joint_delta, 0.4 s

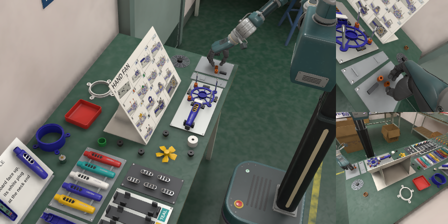R joints 68 78 -110 119 24 -30 60, 415 -257 789, 0 0 -100, 95 33 0, 22, tips 15 28 124, 23 65 125, 6 66 125, -10 40 66, -22 39 59. Torso joints 706. Base. Camera 194 1232 1963, 20 -67 -72, -94 -34 5

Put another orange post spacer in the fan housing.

R503482468479446514553499t501500500i500500500m500500500r500500500l500500500 T499 B500500500
